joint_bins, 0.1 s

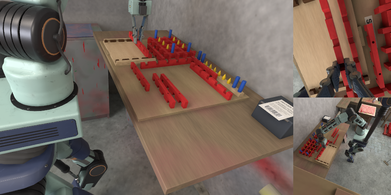R joints -58 43 -16 77 12 62 -49, 428 433 957, 0 -1 -100, 100 -2 0, 13. Torso joints 361. Base. Camera 101 -431 1273, 35 73 -59, 93 -37 10

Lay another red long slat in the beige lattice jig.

126 133 129 120 128 131 132 0 128 128 128 128
